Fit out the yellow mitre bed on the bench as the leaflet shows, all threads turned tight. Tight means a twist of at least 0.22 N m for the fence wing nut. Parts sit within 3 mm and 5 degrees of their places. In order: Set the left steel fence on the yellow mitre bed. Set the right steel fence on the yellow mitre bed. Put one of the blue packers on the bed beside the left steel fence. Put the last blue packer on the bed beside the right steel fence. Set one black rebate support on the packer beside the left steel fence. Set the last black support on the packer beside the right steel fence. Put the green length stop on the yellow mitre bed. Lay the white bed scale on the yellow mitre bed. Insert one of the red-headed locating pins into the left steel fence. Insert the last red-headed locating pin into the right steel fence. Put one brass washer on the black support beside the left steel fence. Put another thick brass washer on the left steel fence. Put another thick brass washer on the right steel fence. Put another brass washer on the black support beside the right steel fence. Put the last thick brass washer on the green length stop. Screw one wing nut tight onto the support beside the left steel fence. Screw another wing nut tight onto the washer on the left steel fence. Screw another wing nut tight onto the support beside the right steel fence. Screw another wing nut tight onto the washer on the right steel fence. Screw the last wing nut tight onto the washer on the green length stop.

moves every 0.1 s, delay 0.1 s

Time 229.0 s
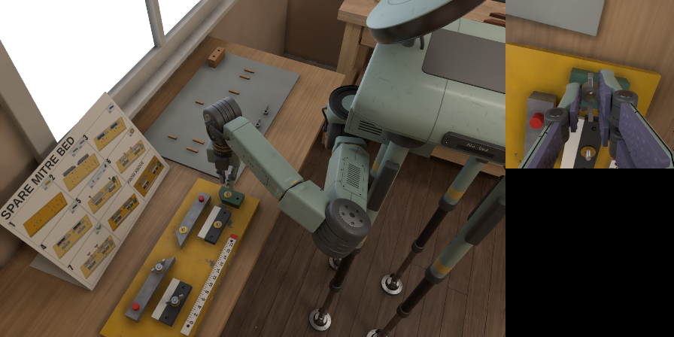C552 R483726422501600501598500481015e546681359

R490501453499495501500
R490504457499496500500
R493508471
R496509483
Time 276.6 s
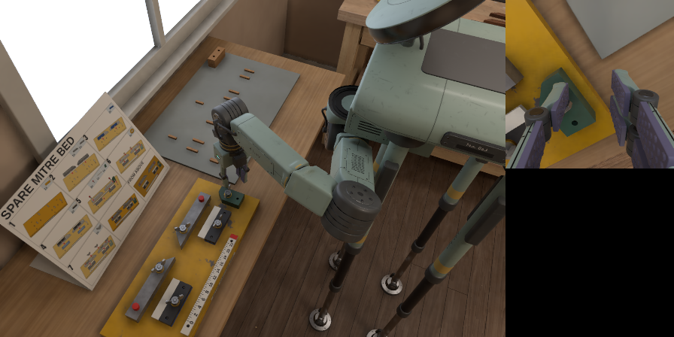C552 R489731429500600500583500556040e548669362

R516500479500486499500
R502500475501487499500
R487500477500487500500
R475500486499486500500e485508498
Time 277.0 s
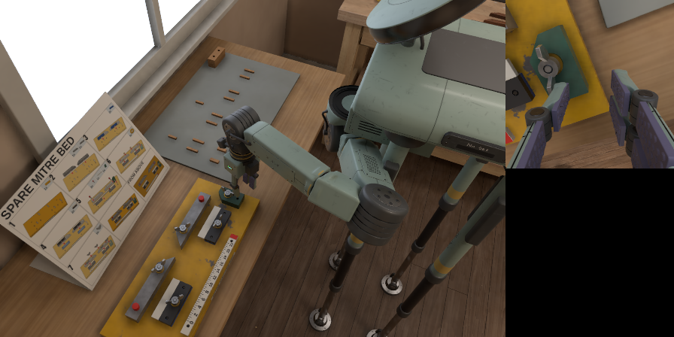C552 R494731421500600501569499572039e561669361

R469500499500486500500e469510499
R471500514500486500500e464499505
R478501521499487501500
R495504506500493501500
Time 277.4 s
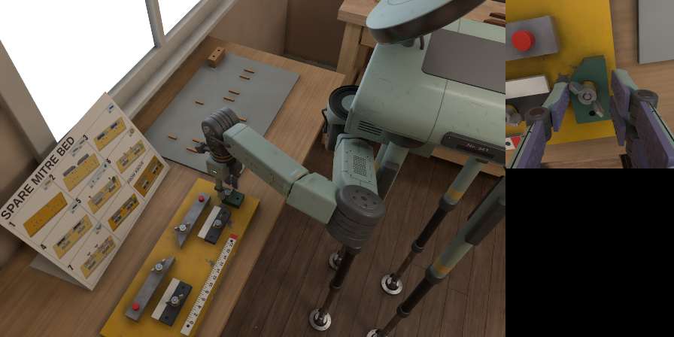C552 R482731422501600500552500585039e550671361

R510506486
R511504485
R504502495500500500500
R500501500
